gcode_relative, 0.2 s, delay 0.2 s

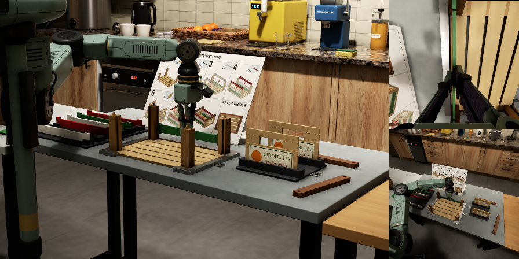R 735 -110 51, 0 0 -100, -100 -1 0, 5. Base. Camera -775 -1318 522, 77 60 -24, 62 -79 1

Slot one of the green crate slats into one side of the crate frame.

G91 G1 X0.3 Y0.8 Z-4.3 A0.0 B0.0 C0.0 S0.3
